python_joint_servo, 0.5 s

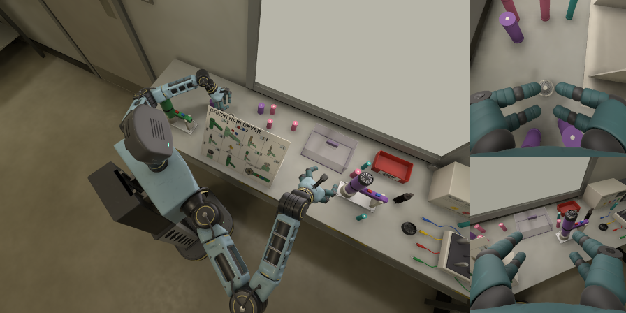R joints 94 107 -69 133 -100 60 -59, 456 -395 1173, 82 0 -57, 1 -100 0, 74, tips 19 -45 131, 19 45 131, -19 45 131, -19 -45 131. L joints 28 52 -28 99 -103 72 -126, 521 232 900, 28 -48 -83, -86 -51 0, 17, tips 18 17 107, 19 -16 106, -19 -17 106, -19 16 107. Torso joints 701. Base. Camera 59 -415 1997, 25 33 -91, 77 -64 -2
right.servo_j([1.641, 1.874, -1.210, 2.324, -1.744, 1.043, -1.034])
right.gripper.move(0.074)
right.move_thumb(0.019, -0.045, 0.131)
right.move_index(0.019, 0.045, 0.131)
right.move_middle(-0.019, 0.045, 0.131)
right.move_ring(-0.019, -0.045, 0.131)
left.servo_j([0.487, 0.906, -0.483, 1.732, -1.789, 1.265, -2.199])
left.gripper.move(0.017)
left.move_thumb(0.018, 0.017, 0.107)
left.move_index(0.019, -0.016, 0.106)
left.move_middle(-0.019, -0.017, 0.106)
left.move_ring(-0.019, 0.016, 0.107)
torso.move(0.701)
base.move(0.000, 0.000, 0.000)

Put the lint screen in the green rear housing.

right.servo_j([1.629, 1.843, -1.215, 2.303, -1.762, 1.044, -1.025])
left.servo_j([0.507, 0.895, -0.498, 1.702, -1.788, 1.277, -2.209])
left.gripper.move(0.021)
left.move_thumb(0.018, 0.019, 0.109)
left.move_index(0.019, -0.019, 0.109)
left.move_middle(-0.019, -0.019, 0.109)
left.move_ring(-0.019, 0.019, 0.109)
base.move(0.000, 0.000, -0.001)
